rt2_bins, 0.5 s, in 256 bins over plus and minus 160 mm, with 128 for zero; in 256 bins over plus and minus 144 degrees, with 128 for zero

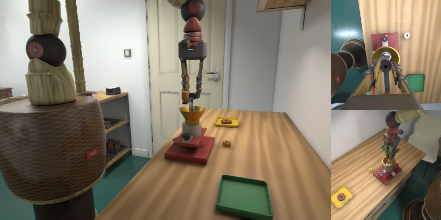R 526 196 231, 0 0 -100, 100 6 0, 28. Base. Camera 755 -520 346, -42 88 -23, 91 42 -3

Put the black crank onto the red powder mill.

0 129 128 106 128 128 128 168 128 128 128
